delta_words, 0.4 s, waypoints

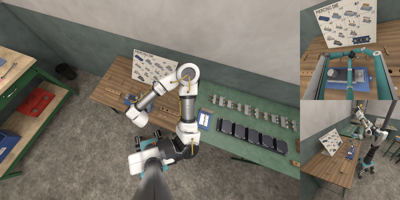R -23 761 359, 12 54 83, 61 62 -50, 16, tips 0 -4 198, 17 9 199, -17 9 199. Base. Camera 939, 0 93 37, 100 0 0

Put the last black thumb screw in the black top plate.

R left 67 up 19 away 1 tipaway 12 cw 7 tipleft 15 close 15t500504499i490495496m511496496 B500500500
